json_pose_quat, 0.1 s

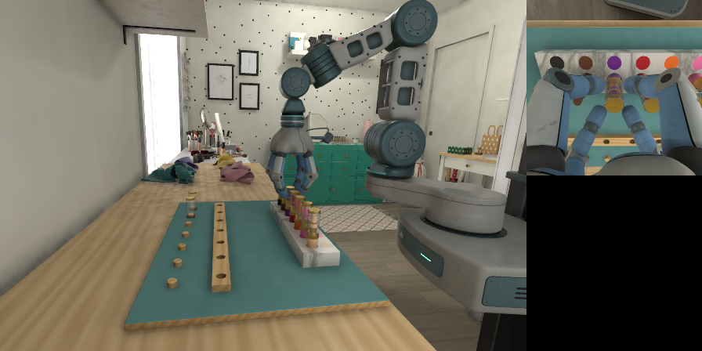R 430 -100 109, 0 0 -100, 54 84 0, 38, tips 0 -29 157, 29 0 157, 0 28 157, -28 0 157. Base. Camera 466 597 282, 5 -98 -20, -100 -5 2
{"arm": {"position": [0.430, -0.100, 0.109], "rotation": [0.002, -0.282, -0.959, 0.000], "gripper": 0.038, "thumb": [0.000, -0.029, 0.157], "index": [0.029, 0.000, 0.157], "middle": [0.000, 0.028, 0.157], "ring": [-0.028, 0.000, 0.157]}, "base": [0.000, 0.000, 0.000]}

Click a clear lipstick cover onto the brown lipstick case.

{"arm": {"position": [0.432, -0.100, 0.125], "gripper": 0.039, "middle": [0.000, 0.029, 0.157], "ring": [-0.029, 0.000, 0.157]}}
